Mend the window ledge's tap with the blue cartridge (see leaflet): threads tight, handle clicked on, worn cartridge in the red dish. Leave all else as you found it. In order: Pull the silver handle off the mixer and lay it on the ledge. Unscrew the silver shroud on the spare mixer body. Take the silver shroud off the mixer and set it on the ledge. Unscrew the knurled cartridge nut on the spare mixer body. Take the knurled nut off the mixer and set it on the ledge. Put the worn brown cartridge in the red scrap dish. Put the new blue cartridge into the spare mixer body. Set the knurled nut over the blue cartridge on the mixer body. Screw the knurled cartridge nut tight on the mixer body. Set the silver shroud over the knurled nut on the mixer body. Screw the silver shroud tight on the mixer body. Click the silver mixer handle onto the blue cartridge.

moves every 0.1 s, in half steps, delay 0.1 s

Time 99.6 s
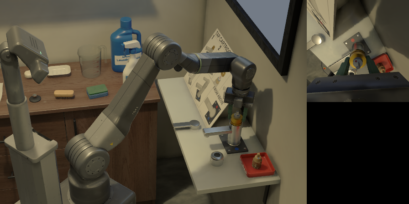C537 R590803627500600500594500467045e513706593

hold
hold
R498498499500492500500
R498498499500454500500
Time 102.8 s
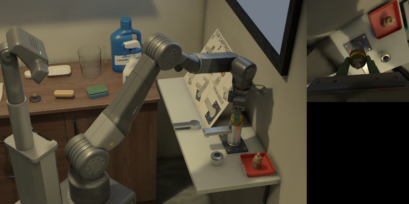C537 R590803627500600500480500402045e513706593

R498498499500500500490
R498498499500500500490
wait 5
R498498499501546498500
R498498499501592498500
R498498499500608500500
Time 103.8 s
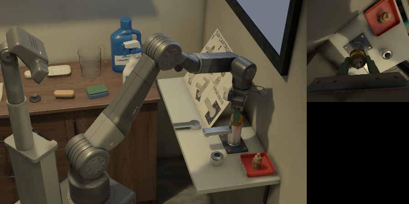C537 R590803627500600500459500409045e513706593

R498498499500610500500
R498498499500610500500
R498498499500610500500
R498498499500610500500
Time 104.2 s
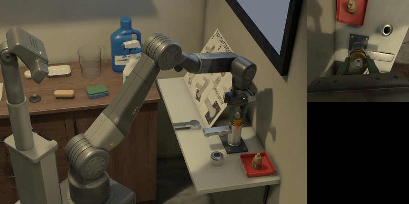C537 R590803627500600500406500467045e513706593

R498498499500610500500
R496498499500610500500
R496498499500610500500
R496498499500610500500
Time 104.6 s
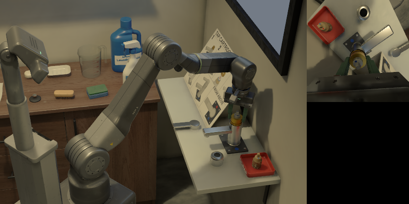C537 R590803627500600500412500547045e513706593

R496498499500610500500
R496498499500610500500
R496498499500610500500
R496498499500610500500
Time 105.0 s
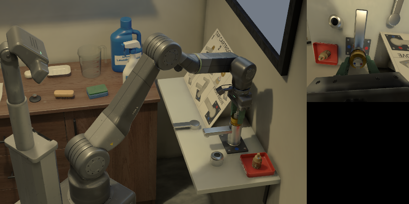C537 R590803627500600500473500596045e513706593

R496498499500610500500
R496498499500610500500
R496498499500610500500
R496498499500610500500
